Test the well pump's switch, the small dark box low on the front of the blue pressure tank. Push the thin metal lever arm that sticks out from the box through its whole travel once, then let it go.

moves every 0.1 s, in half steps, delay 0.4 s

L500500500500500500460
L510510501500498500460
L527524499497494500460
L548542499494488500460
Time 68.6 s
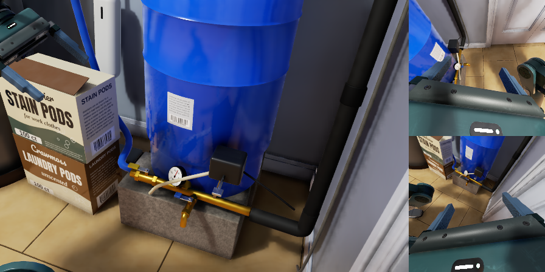C535 R513553272503550587589459521110e465566180 L440570388578559479458526413110e349569351

L565556501493482499460
L574566500492480501460
L577568500490480499460
L577568500490480499460
L577568500493480499460
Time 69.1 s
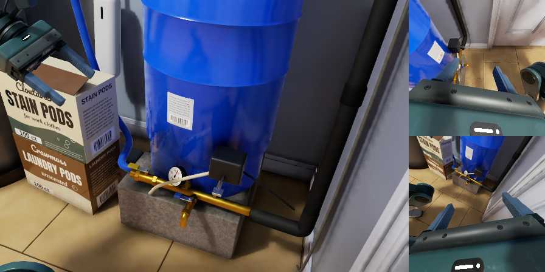C535 R513553272503550587589459521110e465566180 L447576388579558482463523410073e351571351

L577570500493480499460
L577570500492480501467
L577570500492480501500
L577570500492480501500
L577570500490480499500
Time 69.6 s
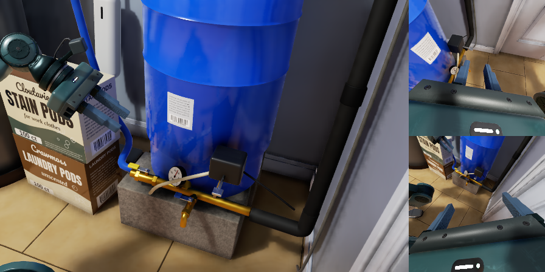C535 R513553272503550587589459521110e465566180 L467594388582557492480516403028e362581350

L578568501490480499500
L577568503492480501500
L575568504492480501500
L570562505493480499500
L559552505494484500500
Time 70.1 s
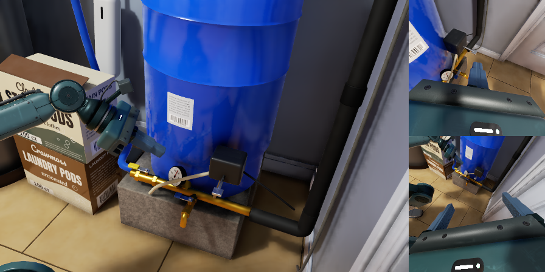C535 R513553272503550587589459521110e465566180 L487612388582557502497508400000e379590345

L543538505496488502500
L527526505497492500500
L514514502
hold
hold
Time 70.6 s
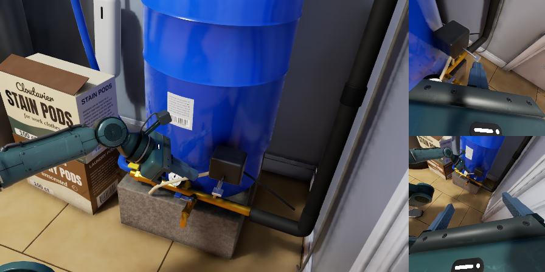C535 R513553272503550587589459521110e465566180 L505628389581557511512501401000e398595339

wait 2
L511502502
L524504502
L534504500
L533508499
L533512499
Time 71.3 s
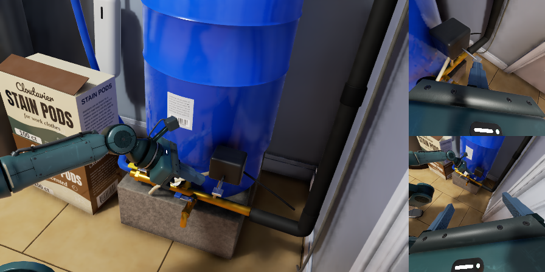C535 R513553272503550587589459521110e465566180 L508630390581557512515500401000e403595338

L527518499
L521522500
L514524499
L506524500
L502522501500498500500
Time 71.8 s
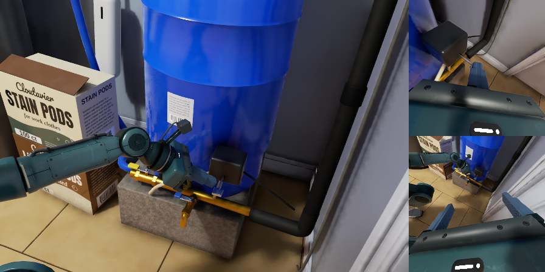C535 R513553272503550587589459521110e465566180 L516632390581557512515500401000e410595339

L500524506
L502534507
L502536510
L504536514
L504536514e510494525
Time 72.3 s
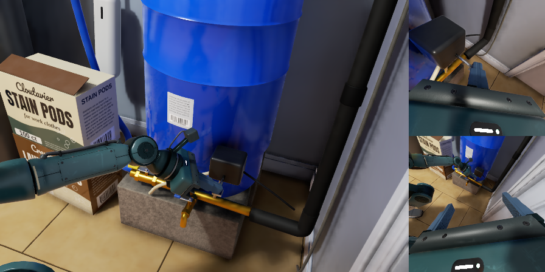C535 R513553272503550587589459521110e465566180 L519637390582557513515500401000e413594340

L505536515e512494523
L504534514
L504532511
L502530510
hold
